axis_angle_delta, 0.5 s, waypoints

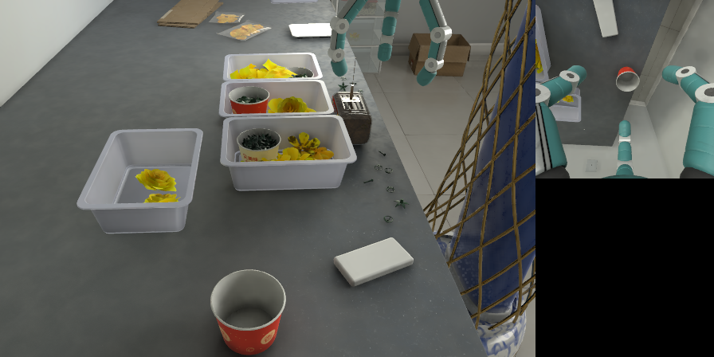R 444 490 429, 4 9 -99, 26 96 10, 99, tips 0 -58 146, 50 29 146, -50 29 147. Camera 593 1043 645, 0 -81 -58, -100 0 0

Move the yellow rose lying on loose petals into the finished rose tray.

position: 5.0 1.0 -12.7; rotation: 0.66 -0.27 -0.70 12.0; gripper: 10.0; thumb: 0.0 -0.1 0.0; index: 0.0 0.0 0.0; middle: 0.0 0.0 0.0
